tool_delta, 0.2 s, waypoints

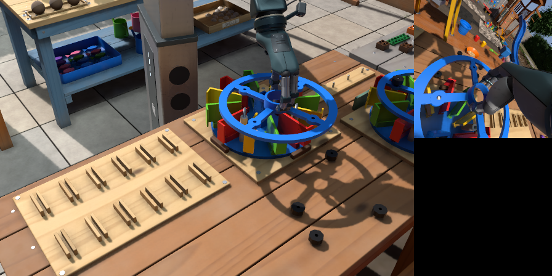R 155 525 770, -1 100 -1, 23 -1 -97, 48, tips 15 13 125, 22 75 125, 4 76 126. Base. Camera 680, 0 64 77, 100 0 0

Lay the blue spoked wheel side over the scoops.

R506446500501499498486t502528495i499483496m500490498 B500500500
